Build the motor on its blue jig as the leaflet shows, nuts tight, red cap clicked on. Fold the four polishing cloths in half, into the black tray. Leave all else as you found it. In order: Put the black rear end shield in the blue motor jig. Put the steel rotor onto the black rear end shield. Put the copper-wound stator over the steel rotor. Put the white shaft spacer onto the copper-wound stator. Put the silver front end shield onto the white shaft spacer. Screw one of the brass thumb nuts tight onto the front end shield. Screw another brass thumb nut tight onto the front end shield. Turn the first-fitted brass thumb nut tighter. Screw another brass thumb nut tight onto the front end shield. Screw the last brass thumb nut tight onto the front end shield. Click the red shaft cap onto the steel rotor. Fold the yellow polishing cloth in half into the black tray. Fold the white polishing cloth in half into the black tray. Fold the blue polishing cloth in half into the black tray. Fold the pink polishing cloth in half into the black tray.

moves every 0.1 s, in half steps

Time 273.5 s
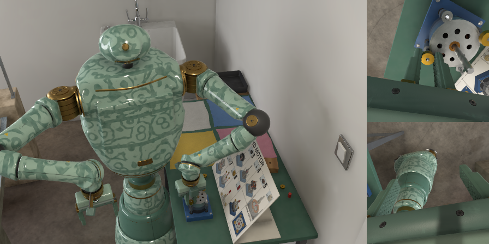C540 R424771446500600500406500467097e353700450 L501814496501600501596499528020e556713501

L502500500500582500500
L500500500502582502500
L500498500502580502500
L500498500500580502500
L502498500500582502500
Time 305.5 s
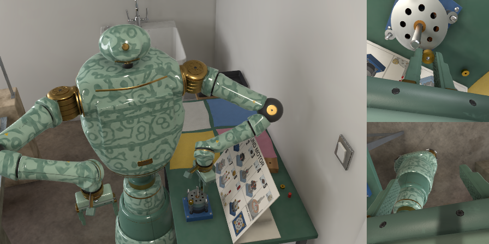C540 R424771446500600500406500467097e353700450 L515814514500600500456500590019e575725533

L498500502500512502500
L498500502500510500500
L498500502500510500500
L498500502500512500500e501506508
L498500502500512500500
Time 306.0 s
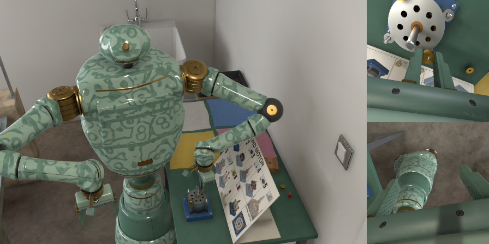C540 R424771446500600500406500467097e353700450 L515814514500600500466500594019e575725534

L498500502500512500500
L498500502500512500500
L498500502500510502500
L498500502500510502500
L498500502500512500500
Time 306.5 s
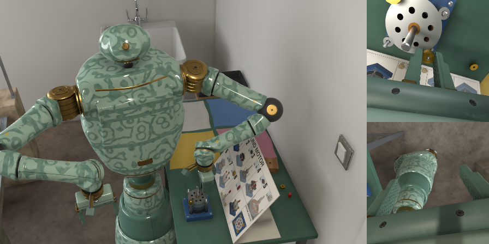C540 R424771446500600500406500467097e353700450 L515814514500600500475500597019e575725534

L498500502500512500500
L498500502500512500500
L498500502500512502500
L498500502500512502500
L498500502500512500500
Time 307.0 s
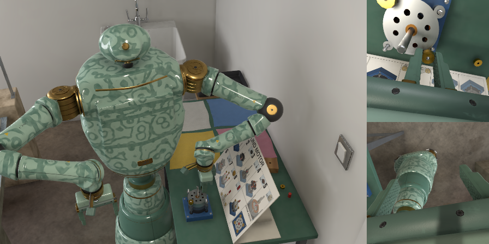C540 R424771446500600500406500467097e353700450 L515814514500600500485500599019e575725533

L500500502500510500500
L498500502500512500500
L498500502500512500500
L498500502500512500500
L498500502500512500500
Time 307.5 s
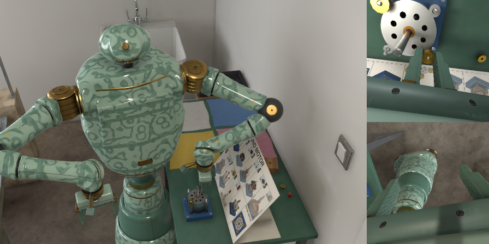C540 R424771446500600500406500467097e353700450 L515814514500600500494500600019e575725533

L500500502500512502500
L500500502500512502500
L500500502500512500500
L500500502500512500500
L500500500500498500500
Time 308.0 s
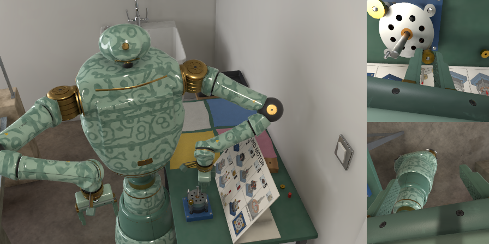C540 R424771446500600500406500467097e353700450 L515814514500600500504500600019e575724533

hold
hold
hold
hold
L500500500500506500500
L500500500500512500500e501506508
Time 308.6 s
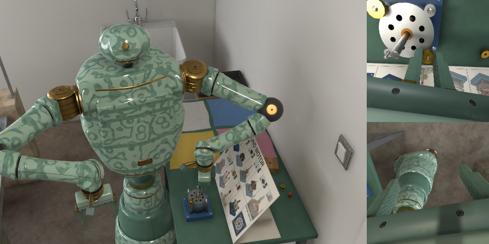C540 R424771446500600500406500467097e353700450 L515814514500600500504500600019e575724533

L500500500500516500500
L500500500500518500500e501508508
L500500500500514500500
L500500500500510500500
L500500500498508500500
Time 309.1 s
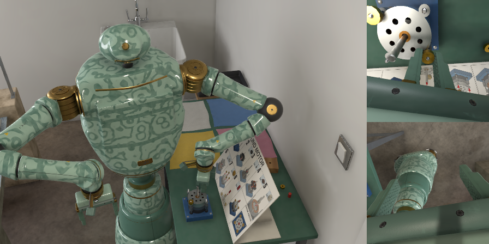C540 R424771446500600500406500467097e353700450 L515814514500600500515500599019e576726534

L500500500498508500500
L500500500500506500500
L500500500500506500500
L500500500500508500500
L500500500500508500500
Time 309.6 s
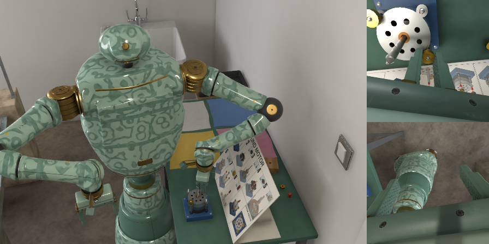C540 R424771446500600500406500467097e353700450 L515814514500600500520500598019e576726534

L500500500500508500500
hold
L500500500500506500500
L500500502500508500500
L500500502500508500500
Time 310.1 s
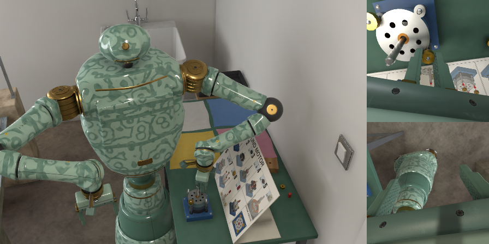C540 R424771446500600500406500467097e353700450 L515814514500600500525500597019e575725534

L500500502500508500500
L500500500500508500500
L500500500500508500500
L500500500500506500500
L500500502500508500500
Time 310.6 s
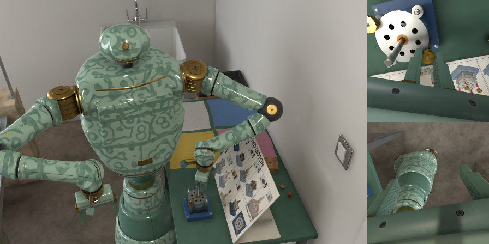C540 R424771446500600500406500467097e353700450 L515814514500600500529500596019e575725534

L500500502500512500500
L500500502500516500500
L500500502500518500500
L500500502500516500500
L500500502500512500500
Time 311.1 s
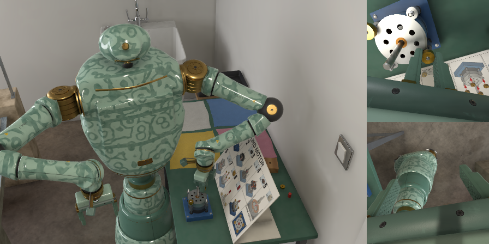C540 R424771446500600500406500467097e353700450 L515814514500600500541500591019e575725533

hold
hold
L500500502500502500512
hold
hold
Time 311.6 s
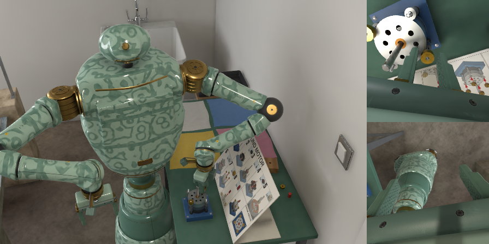C540 R424771446500600500406500467097e353700450 L515814514500600500542500591031e575725533

L500498500
hold
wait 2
L500494500500492500500
L500488500500482500500
L500484500500472500500
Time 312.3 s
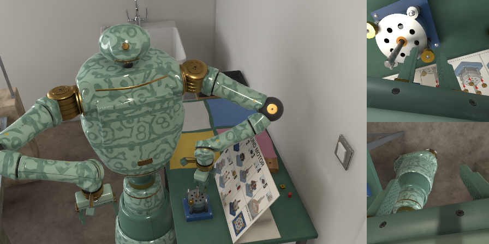C540 R424771446500600500406500467097e353700450 L515813514500600500537500593031e576724534

L500480500500466500500
L500478502500464500500
L500480502500464500500
L501486506502464500500
L500492510502464500500
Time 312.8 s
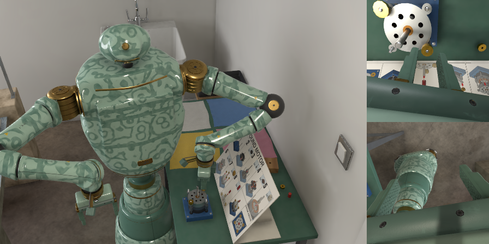C540 R424771446500600500406500467097e353700450 L515808515500600500504500600031e577723537

L501496516500464500500
L500502520500464500503
L502504523500464500500
L502504523500464500500
L500504522500464500500
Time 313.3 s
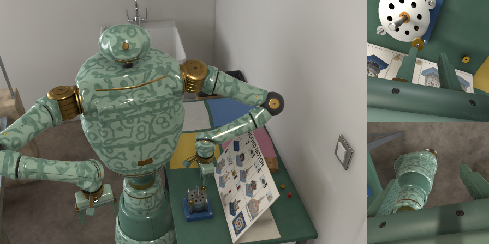C540 R424771446500600500406500467097e353700450 L515808520499600499471500596034e578725542

L500506522500464498500
L502504521502464498500e504502513
L502504521502464500500e503500515
L502508523500464500500
L501514527500464500500
